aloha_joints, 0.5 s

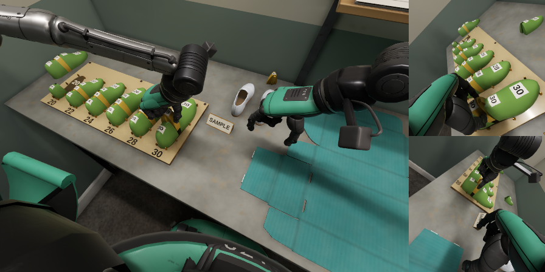R joints 84 51 -83 124 87 -55 -10, 379 -22 109, -1 0 -100, 17 99 0, 47, tips 15 4 124, 15 89 126, 6 44 74, -10 40 66, -21 39 59. L joints 108 52 -116 129 71 -107 159, 378 243 71, -1 1 -100, -13 -99 0, 20, tips 14 -22 124, 15 -70 125, 6 -45 62, -10 -43 56, -22 -41 51. Torso joints 239. Base. Head 20 51. Camera 125 26 464, 48 22 -85, 34 -94 -4
[1.893, 0.909, -2.031, 2.244, 1.241, -1.867, 2.767, 0.21, 0.014, -0.022, 0.124, 0.015, -0.070, 0.125, 0.006, -0.045, 0.062, -0.010, -0.043, 0.056, -0.022, -0.041, 0.051, 1.466, 0.890, -1.453, 2.159, 1.522, -0.964, -0.175, 0.49, 0.015, 0.004, 0.124, 0.015, 0.089, 0.126, 0.006, 0.044, 0.074, -0.010, 0.040, 0.066, -0.021, 0.039, 0.059, 0.239, 0.000, 0.000, 0.000, 0.351, 0.893]

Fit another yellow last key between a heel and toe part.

[1.863, 0.899, -2.044, 2.231, 1.212, -1.848, 2.779, 0.06, 0.015, -0.041, 0.119, 0.017, -0.051, 0.120, 0.006, -0.045, 0.062, -0.010, -0.043, 0.056, -0.022, -0.041, 0.051, 1.465, 0.891, -1.453, 2.159, 1.522, -0.964, -0.175, 0.49, 0.015, 0.004, 0.124, 0.015, 0.090, 0.126, 0.006, 0.044, 0.074, -0.010, 0.040, 0.066, -0.021, 0.039, 0.059, 0.239, 0.000, 0.000, 0.000, 0.351, 0.891]
